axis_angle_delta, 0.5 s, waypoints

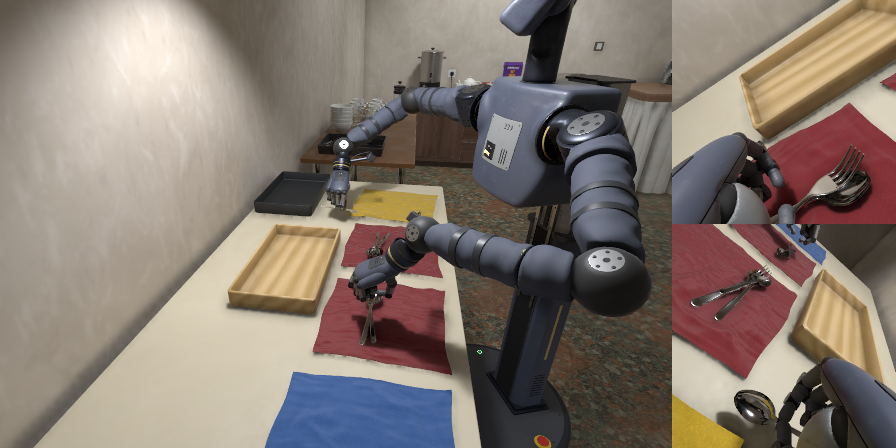R 433 -390 836, 0 0 -100, 36 93 0, 0, tips 18 37 107, 19 51 108, 7 44 65, -10 41 58, -22 41 52. L 472 150 855, -8 -11 -99, -93 36 3, 9, tips 17 -30 106, 18 -64 108, 7 -44 74, -10 -40 66, -21 -39 59. Base. Camera 685 865 1409, -16 -88 -44, -98 18 -1

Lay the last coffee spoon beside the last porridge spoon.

right position: -0.1 9.7 3.6; rotation: -0.10 0.07 -0.99 15.6; thumb: 0.1 0.4 -0.2; index: 0.0 -0.2 -0.2; middle: 0.0 0.0 0.0; ring: 0.0 0.0 0.0; little: 0.1 0.0 0.0
left position: 5.0 9.7 3.9; rotation: 0.34 -0.30 -0.89 5.5; gripper: 0.8; thumb: 0.0 0.0 0.0; index: 0.1 0.1 0.0; middle: 0.0 0.0 0.0; ring: 0.0 0.0 0.0; little: 0.0 0.0 -0.1
